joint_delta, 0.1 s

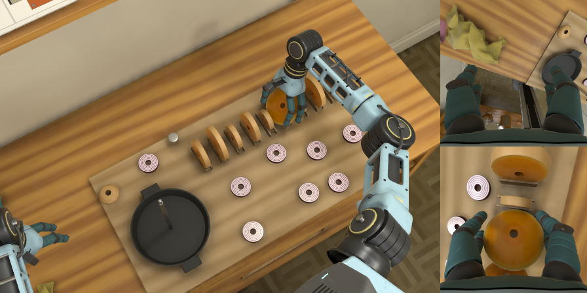R joints 34 63 -23 65 84 -96 3, 459 -491 73, -1 35 -94, 97 -23 -9, 79, tips 19 -51 134, 19 44 135, -19 60 132, -19 -59 132. L joints 108 25 -98 54 -77 99 -61, 597 202 293, 0 0 -100, 0 -100 0, 112, tips 19 66 131, 19 -66 131, -19 -66 131, -19 66 131. Torso joints 733. Base. Camera 145 127 1408, 25 -29 -92, -78 -62 -2

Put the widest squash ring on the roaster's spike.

R513520512528513468522491t500504500i500494500m500479503r500520503 L500501500501500500500500 B500500500
